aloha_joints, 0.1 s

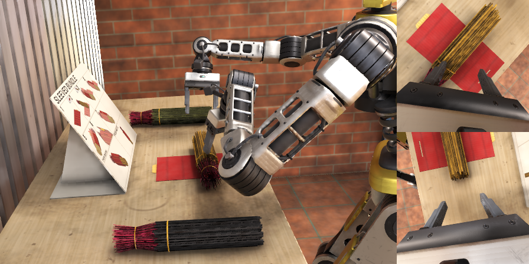R joints 68 22 -54 50 -96 94 -99, 565 -153 96, -13 43 -90, 87 48 11, 78. L joints 41 25 -56 118 -145 95 35, 416 45 73, 37 -19 -91, -52 -86 -3, 75. Torso joints 406. Base. Camera -47 1108 544, 42 -84 -35, -90 -43 -5
[0.707, 0.440, -0.985, 2.066, -2.530, 1.666, 0.619, 0.68, 1.184, 0.393, -0.948, 0.874, -1.680, 1.642, -1.724, 0.71, 0.406, 0.000, 0.000, 0.000]

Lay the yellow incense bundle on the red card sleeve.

[0.739, 0.438, -1.098, 2.110, -2.605, 1.703, 0.869, 0.66, 1.185, 0.391, -0.948, 0.872, -1.681, 1.642, -1.725, 0.71, 0.406, 0.000, 0.000, 0.000]
